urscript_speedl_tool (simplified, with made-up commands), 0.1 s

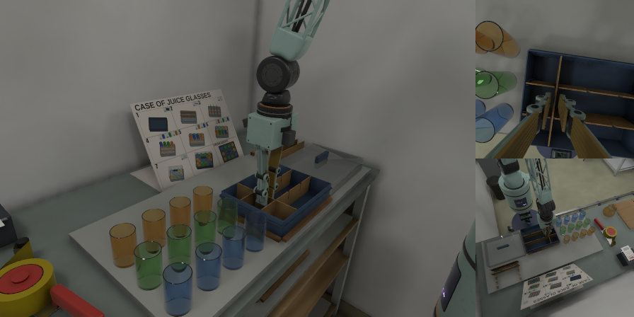R 103 445 760, 0 100 0, 64 0 77, 20. Camera 1363, 2 40 91, 100 -5 0

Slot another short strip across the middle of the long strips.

speedl(in_tool([0.000, 0.000, -0.030, 0.00, 0.00, 0.00]), a=5)
rq_move(226)
